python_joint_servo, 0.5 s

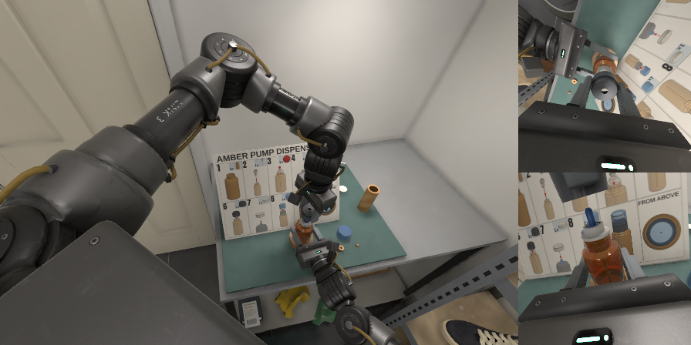R joints 31 9 -88 77 27 -7 -142, 517 135 80, 65 75 -13, 76 -65 0, 55. L joints 98 15 -116 98 -65 4 144, 513 129 186, 0 0 -100, 48 88 0, 45. Torso joints 842. Base. Head 33 46. Camera 118 44 739, 58 38 -72, 55 -84 0
right.servo_j([0.548, 0.153, -1.528, 1.337, 0.469, -0.127, -2.482])
right.gripper.move(0.055)
left.servo_j([1.716, 0.259, -2.033, 1.716, -1.134, 0.075, 2.509])
left.gripper.move(0.045)
torso.move(0.842)
base.move(0.000, 0.000, 0.000)
head.move(0.578, 0.801)

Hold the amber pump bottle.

right.servo_j([0.548, 0.152, -1.528, 1.335, 0.469, -0.126, -2.481])
right.gripper.move(0.049)
left.servo_j([1.699, 0.259, -2.036, 1.713, -1.128, 0.058, 2.514])
left.gripper.move(0.035)
